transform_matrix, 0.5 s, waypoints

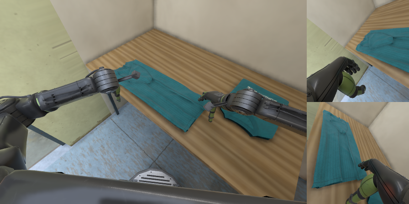R 442 -208 118, 0 0 -100, 97 26 0, 96, tips 15 -12 123, 21 106 124, 4 106 126, -13 107 122, -28 104 102. L 459 221 151, 0 1 -100, -87 -50 0, 46, tips 15 -16 124, 21 -77 125, 4 -78 125, -13 -78 122, -28 -81 109. Base. Head 6 54. Camera 96 8 629, 58 6 -81, 10 -100 0
right matrix: -0.260 0.966 -0.002 0.442 0.966 0.260 0.003 -0.208 0.004 -0.001 -1.000 0.118; gripper: 0.096; thumb: 0.015 -0.012 0.123; index: 0.021 0.106 0.124; middle: 0.004 0.106 0.126; ring: -0.013 0.107 0.122; little: -0.028 0.104 0.102
left matrix: 0.496 -0.868 0.000 0.459 -0.868 -0.496 0.006 0.221 -0.005 -0.003 -1.000 0.151; gripper: 0.046; thumb: 0.015 -0.016 0.124; index: 0.021 -0.077 0.125; middle: 0.004 -0.078 0.125; ring: -0.013 -0.078 0.122; little: -0.028 -0.081 0.109
base: 0.000 0.000 0.000
head: 0.098 0.950

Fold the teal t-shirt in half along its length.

right matrix: -0.319 0.948 0.003 0.452 0.948 0.319 0.004 -0.211 0.003 0.004 -1.000 0.122; gripper: 0.061; thumb: 0.015 0.010 0.125; index: 0.021 0.083 0.126; middle: 0.004 0.084 0.126; ring: -0.013 0.084 0.122; little: -0.027 0.087 0.109
left matrix: 0.509 -0.861 0.000 0.454 -0.861 -0.509 0.007 0.196 -0.006 -0.003 -1.000 0.152; gripper: 0.047
